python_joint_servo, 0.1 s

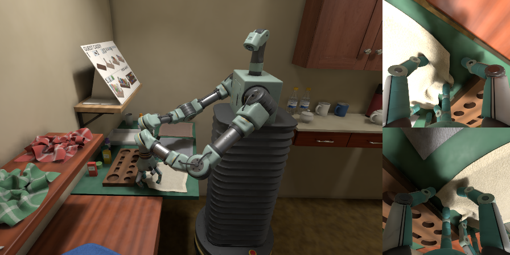R joints 57 -9 -53 52 79 -114 -36, 560 71 825, 0 7 -100, -50 86 6, 49, tips 0 -33 147, 28 16 147, -28 16 147. L joints 45 26 -42 83 93 -130 -39, 538 223 817, 0 0 -100, 50 87 -1, 74, tips 0 42 146, 41 -25 147, -39 -23 146. Torso joints 410. Base. Camera 350 1054 1511, -2 -90 -43, -100 0 4
right.servo_j([0.992, -0.160, -0.920, 0.902, 1.373, -1.997, -0.630])
right.gripper.move(0.049)
right.move_thumb(0.000, -0.033, 0.147)
right.move_index(0.028, 0.016, 0.147)
right.move_middle(-0.028, 0.016, 0.147)
left.servo_j([0.783, 0.449, -0.728, 1.440, 1.629, -2.272, -0.685])
left.gripper.move(0.074)
left.move_thumb(0.000, 0.042, 0.146)
left.move_index(0.041, -0.025, 0.147)
left.move_middle(-0.039, -0.023, 0.146)
torso.move(0.410)
base.move(0.000, 0.000, 0.000)

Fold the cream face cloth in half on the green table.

right.servo_j([0.995, -0.160, -0.919, 0.891, 1.370, -1.990, -0.641])
right.gripper.move(0.053)
right.move_thumb(0.000, -0.034, 0.147)
right.move_index(0.030, 0.018, 0.147)
right.move_middle(-0.029, 0.017, 0.147)
left.servo_j([0.787, 0.446, -0.723, 1.421, 1.612, -2.263, -0.710])
left.gripper.move(0.082)
left.move_thumb(0.000, 0.046, 0.147)
left.move_index(0.045, -0.023, 0.147)
left.move_middle(-0.047, -0.025, 0.147)
